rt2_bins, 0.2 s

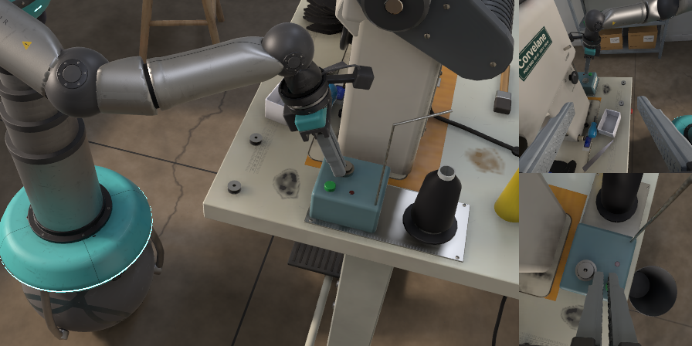R 616 -98 864, 38 8 -92, 18 -98 -1, 5. L 426 240 1127, 22 -81 -54, -97 -21 -8, 80. Camera 695 -782 1595, -19 64 -74, 95 30 1

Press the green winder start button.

0 126 121 120 129 127 127 254 128 128 128 128 128 128 0
